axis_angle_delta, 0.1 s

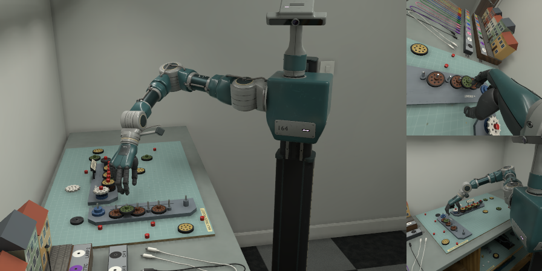R 372 -474 93, 1 3 -100, 100 8 1, 57, tips 15 11 124, 23 83 125, 6 82 125, -10 40 65, -22 40 58. Base. Camera 1489 213 702, -89 -34 -32, -35 94 -1

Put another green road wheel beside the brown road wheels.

position: -5.6 -2.1 -0.3; rotation: 0.01 0.00 1.00 5.9; gripper: 5.7; thumb: 0.0 0.0 0.0; index: 0.0 0.0 0.0; middle: 0.0 -0.1 0.0; ring: 0.0 0.0 0.1; little: 0.0 0.0 0.1
base: 0.0 0.0 0.0
